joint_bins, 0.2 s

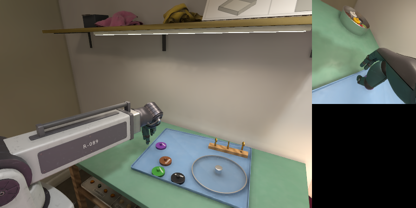R joints 25 85 21 33 -66 -64, 592 -142 74, 1 0 -100, 87 50 1, 27, tips 15 27 122, 24 68 123, 6 69 123, -9 31 78, -18 32 70. Torso joints 654. Base. Camera -137 -440 586, 88 29 -38, 31 -95 -3

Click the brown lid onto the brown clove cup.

150 125 129 134 118 107 73 128 128 128 128 128 128 128 128 128 128 128 128 128 128 128 128 128 128 128
